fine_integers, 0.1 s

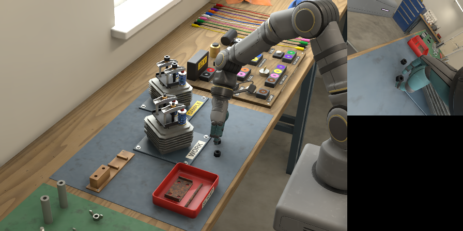R 414 -56 19, 0 0 -100, -10 99 0, 16, tips 12 19 104, 13 59 106, 5 36 62. Base. Camera 9 1082 887, 36 -75 -55, -90 -44 2
41380,-5578,1919,-1580,31369,-1,1578,1250,1945,10433,1278,5935,10558,530,3630,6229,0,0,0

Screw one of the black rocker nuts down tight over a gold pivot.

41368,-5566,1343,-1576,31363,-15,1598,1264,1946,10435,1234,5870,10482,552,3646,6277,-3,-10,-3
